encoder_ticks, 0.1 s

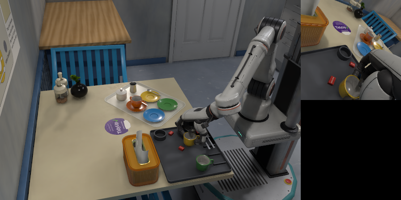R joints -39 12 109 -63 84 93, 520 206 786, 0 1 -100, 50 -87 -1, 30, tips 23 31 159, 23 102 160, 9 62 104, -14 57 93, -30 55 84. Torso joints 299. Base. Camera 950 1082 1655, -22 -79 -57, -97 25 3
1599,2188,3286,1334,2999,3103,30,23,31,159,23,102,160,9,62,104,-14,57,93,-30,55,84,299,0,0,2048

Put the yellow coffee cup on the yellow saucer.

1599,2187,3285,1333,3001,3101,14,23,50,157,25,85,156,9,61,99,-14,57,89,-29,56,80,299,0,0,2048
